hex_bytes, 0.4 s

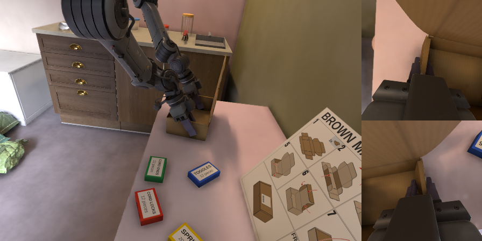R 91 441 658, 55 83 -10, -21 2 -98, 27. L 136 447 872, 54 83 -11, -21 1 -98, 13. Base. Camera 474, 5 52 85, 100 -10 0

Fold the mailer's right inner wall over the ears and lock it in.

8138877DF7FE7FA7F8C68800800800800800800FFF800800800
